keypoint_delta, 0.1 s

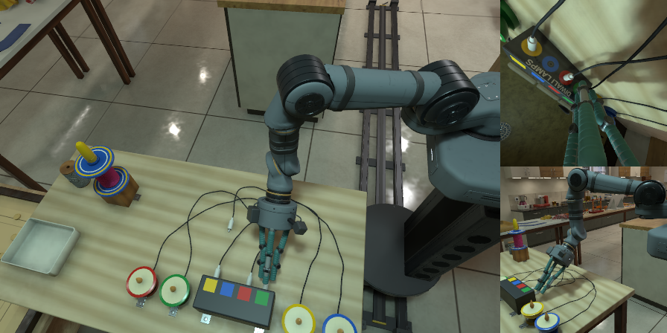R -16 804 200, -18 64 -75, 15 77 62, 19. Base. Camera 855, -6 83 56, 100 7 0

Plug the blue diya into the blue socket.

R500493505 B500500500
